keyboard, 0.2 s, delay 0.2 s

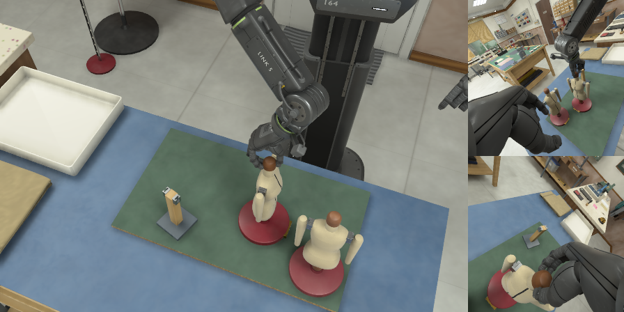R 74 858 599, 21 98 -5, -95 22 21, 23, tips 12 20 105, 21 55 105, 6 57 105, -9 36 47, -18 35 43. L 418 685 629, -22 95 23, 73 0 68, 24, tips 12 -14 104, 13 -64 106, 5 -37 62, -8 -34 56, -18 -33 50. Base. Camera 1149, 0 81 58, 100 0 0

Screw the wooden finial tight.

R> a1 s1 q18 thumb -1 -15 4 index 1 6 2 middle 1 5 2
